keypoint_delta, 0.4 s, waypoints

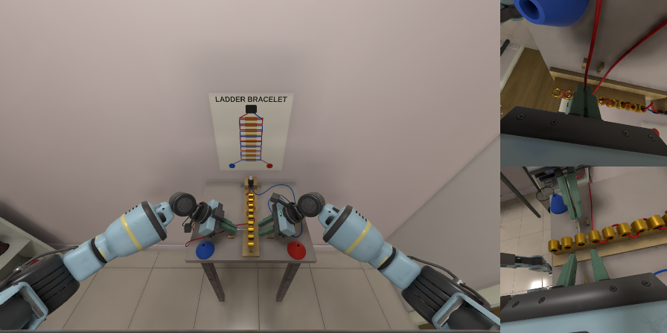R 42 565 320, -71 71 1, 1 0 100, 26. L -62 566 321, 71 71 0, 0 0 100, 3. Base. Head 0 40. Camera 620, 0 64 77, 100 0 0

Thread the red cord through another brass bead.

R499500500 L529500500500499495500499504
